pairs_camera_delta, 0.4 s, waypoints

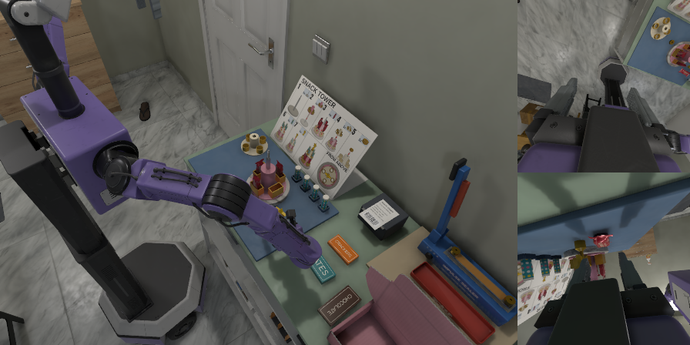R 50 175 1144, -38 -23 89, -89 35 -29, 53. L -368 -548 1142, 1 65 76, 67 56 -48, 94. Base. Camera 1056, 0 -65 -76

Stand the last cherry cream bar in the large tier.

R: position x=-7 y=+15 z=+39 rotation rx=+1.9 ry=+0.0 rz=+1.1 | L: position x=+0 y=+0 z=+0 | base forward=+0 left=+0 turn_left=+0.0
